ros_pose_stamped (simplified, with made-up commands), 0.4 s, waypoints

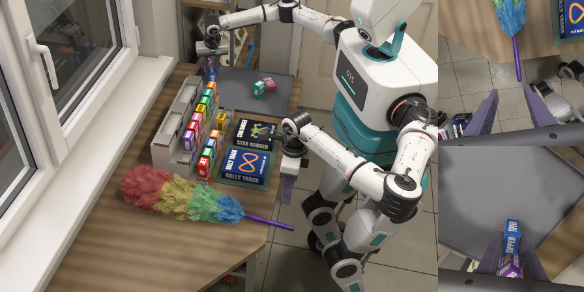R 451 -628 60, -2 -21 -98, 100 -6 0, 31. L 397 222 197, 0 0 -100, -45 -89 0, 50. Base. Camera 784 1121 1255, -15 -72 -67, -98 21 -1
right_pose: {position: {x: 0.4509, y: -0.6277, z: 0.0601}, orientation: {x: 0.724, y: 0.682, z: -0.077, w: 0.070}}
right_gripper: {position: 0.0311}
left_pose: {position: {x: 0.3968, y: 0.2224, z: 0.1974}, orientation: {x: 0.973, y: -0.231, z: 0.001, w: 0.001}}
left_gripper: {position: 0.0504}
base: {forward: 0.0000, left: 0.0000, turn_left: 0.000}

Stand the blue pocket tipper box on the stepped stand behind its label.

right_pose: {position: {x: 0.4510, y: -0.6276, z: 0.0602}, orientation: {x: 0.723, y: 0.682, z: -0.077, w: 0.070}}
right_gripper: {position: 0.0255}
base: {forward: -0.0001, left: 0.0000, turn_left: 0.000}
